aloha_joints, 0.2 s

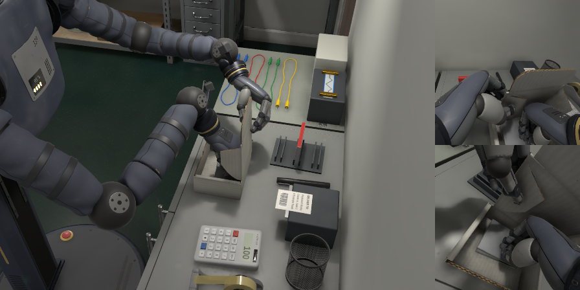R joints 50 5 -68 88 20 -92 74, 526 63 37, -12 6 -99, 98 -12 -13, 0, tips 14 40 123, 21 49 125, 4 49 124, -12 51 121, -28 53 110. L joints 34 39 -35 95 75 -48 34, 585 109 129, -9 -76 -64, -99 12 -1, 2, tips 16 -35 123, 21 -52 125, 5 -53 124, -12 -54 120, -28 -51 110. Torso joints 698. Camera 592 -794 883, -8 74 -67, 99 10 0
[0.593, 0.680, -0.615, 1.658, 1.314, -0.831, 0.591, 0.02, 0.016, -0.035, 0.123, 0.021, -0.052, 0.125, 0.005, -0.053, 0.124, -0.012, -0.054, 0.120, -0.028, -0.051, 0.110, 0.867, 0.085, -1.185, 1.527, 0.345, -1.603, 1.299, 0.00, 0.014, 0.040, 0.123, 0.021, 0.049, 0.125, 0.004, 0.049, 0.124, -0.012, 0.051, 0.121, -0.028, 0.053, 0.110, 0.698]

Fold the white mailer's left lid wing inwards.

[0.593, 0.681, -0.614, 1.656, 1.317, -0.833, 0.589, 0.00, 0.016, -0.042, 0.122, 0.020, -0.048, 0.123, 0.004, -0.050, 0.123, -0.012, -0.053, 0.120, -0.028, -0.051, 0.109, 0.861, 0.084, -1.189, 1.516, 0.348, -1.598, 1.297, 0.00, 0.014, 0.043, 0.122, 0.022, 0.050, 0.125, 0.004, 0.049, 0.125, -0.012, 0.051, 0.121, -0.028, 0.054, 0.110, 0.698]
